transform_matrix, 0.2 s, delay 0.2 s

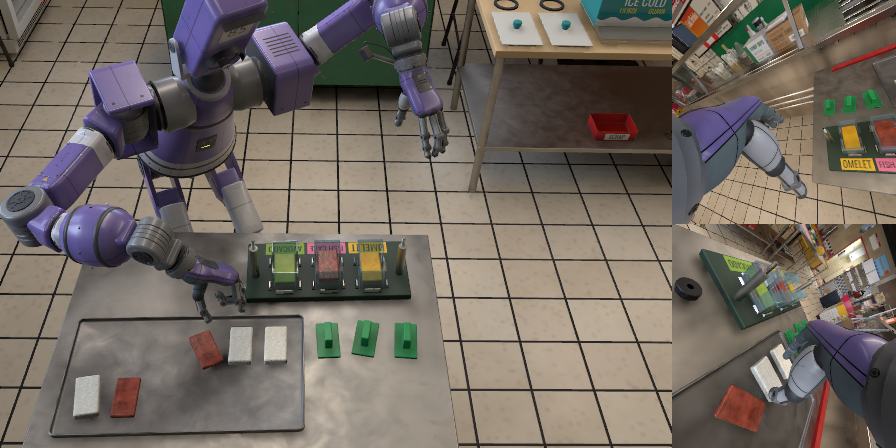R 562 -176 908, 36 -4 -93, 12 99 1, 34, tips 15 13 124, 15 81 126, 6 43 74, -10 41 65. L 500 294 1133, 0 0 -100, -100 0 0, 96, tips 15 12 123, 21 -106 124, 4 -106 125, -13 -107 122. Base. Camera 1419 -445 2019, -61 37 -70, 50 87 3
right matrix: -0.924 0.120 0.362 0.562 0.115 0.993 -0.036 -0.176 -0.364 0.009 -0.931 0.908; gripper: 0.034; thumb: 0.015 0.013 0.124; index: 0.015 0.081 0.126; middle: 0.006 0.043 0.074; ring: -0.010 0.041 0.065
left matrix: 0.001 -1.000 0.001 0.500 -1.000 -0.001 -0.001 0.294 0.001 -0.001 -1.000 1.133; gripper: 0.096; thumb: 0.015 0.012 0.123; index: 0.021 -0.106 0.124; middle: 0.004 -0.106 0.125; ring: -0.013 -0.107 0.122
base: 0.000 0.000 0.000

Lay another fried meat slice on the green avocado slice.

right matrix: -0.930 0.043 0.364 0.571 0.042 0.999 -0.012 -0.228 -0.364 0.004 -0.931 0.877
left matrix: 0.001 -1.000 0.001 0.500 -1.000 -0.001 0.001 0.295 -0.001 -0.001 -1.000 1.133
